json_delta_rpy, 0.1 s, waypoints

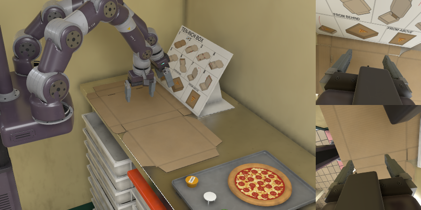R 448 5 1001, 0 20 -98, 100 -1 0, 94. L 614 102 998, 33 0 -94, 0 -100 0, 94. Base. Camera -107 -1355 1788, 37 79 -49, 90 -43 0

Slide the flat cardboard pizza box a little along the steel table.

{"right": {"position": {"x": -0.4, "y": -2.2, "z": 0.1}, "rotation": {"roll": -0.1, "pitch": 0.1, "yaw": -0.7}}, "left": {"position": {"x": -0.2, "y": -2.1, "z": 0.4}, "rotation": {"roll": -0.1, "pitch": 0.2, "yaw": 0.0}}, "base": {"forward": 9.3, "left": 8.0, "turn_left": 0.9}}
